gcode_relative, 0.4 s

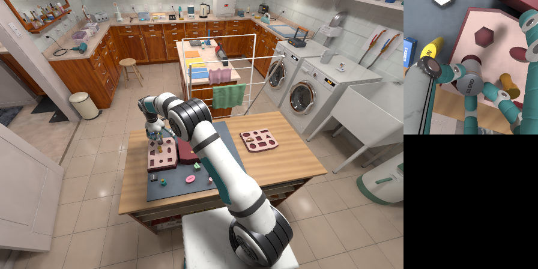R 665 318 119, 3 0 -100, -86 50 -3, 30, tips 0 -24 146, 89 -29 145, 13 18 146, -13 18 146, -89 -29 145. Base. Camera 20 175 839, 64 -13 -76, -19 -98 0

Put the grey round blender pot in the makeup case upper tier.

G91 G1 X0.3 Y0.6 Z-7.0 A0.0 B0.0 C0.0 S15.2
